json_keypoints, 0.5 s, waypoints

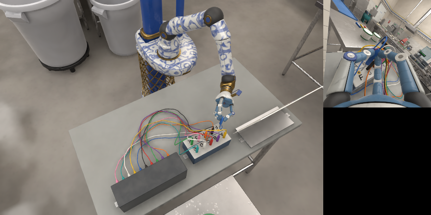R 690 -65 1055, 71 -71 -1, -70 -70 11, 6, tips 0 -15 146, 8 6 143, -6 6 143. Base. Camera 1080 -561 2007, -51 24 -83, 47 88 -4
{"arm": {"points": [605.7, 20.2, 1055.6, 699.5, -55.8, 1053.3, 681.2, -74.0, 1056.2], "thumb": [0.0, -15.2, 145.6], "index": [7.5, 6.1, 143.0], "middle": [-5.7, 5.6, 142.9]}, "base": [0.0, 0.0, 0.000]}

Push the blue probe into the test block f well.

{"arm": {"points": [606.1, 19.6, 1045.7, 700.6, -55.7, 1044.0, 681.3, -75.0, 1046.9], "thumb": [0.0, 8.6, 131.5], "index": [0.5, -12.9, 133.0], "middle": [-0.7, -13.4, 133.9]}}
